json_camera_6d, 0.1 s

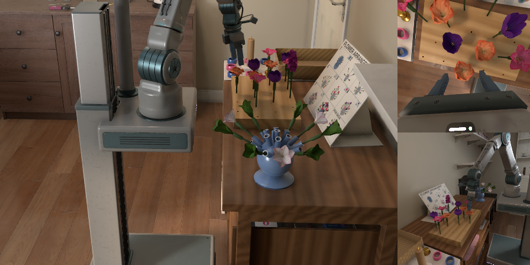R 155 -295 2126, 17 86 49, 27 43 -86, 74. Base. Camera 889, 0 -89 -45
{"arm": {"position": [0.155, -0.295, 2.126], "rotation": [0.948, -0.275, 0.161, 0.272, 0.434, -0.859], "gripper": 0.074}, "base": [0.000, 0.000, 0.000]}

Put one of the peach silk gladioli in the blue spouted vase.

{"arm": {"position": [0.155, -0.292, 2.130], "rotation": [0.948, -0.274, 0.159, 0.271, 0.439, -0.857], "gripper": 0.074}, "base": [0.000, 0.000, 0.000]}
